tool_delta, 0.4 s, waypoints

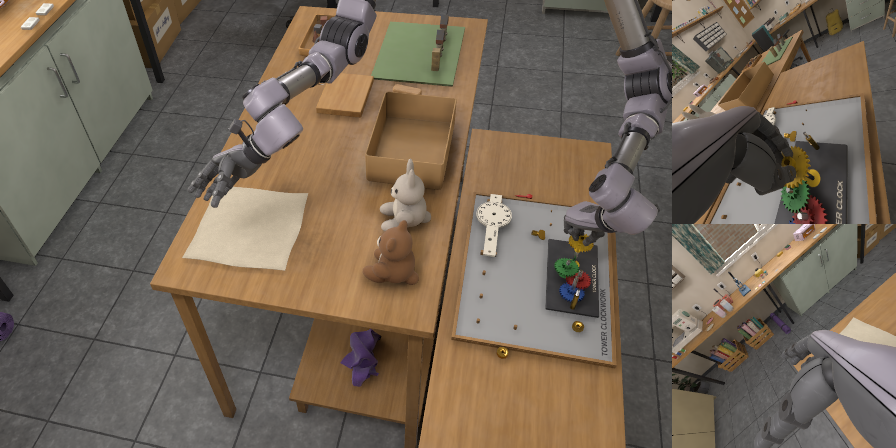R -338 951 956, -55 49 -68, -54 40 74, 96, tips 15 -12 123, 26 105 124, 5 106 125, -16 106 122, -40 102 103. L 507 1182 992, 1 100 1, 45 0 -89, 9, tips 15 -34 124, 22 -59 125, 5 -57 125, -12 -43 56, -28 -41 51. Base. Camera 1305, -5 74 67, 100 6 0

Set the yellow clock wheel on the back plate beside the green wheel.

R500500500t500500500 L499497500500500500491t501488496i500507498m500503499r500500500l500500500 B500500500
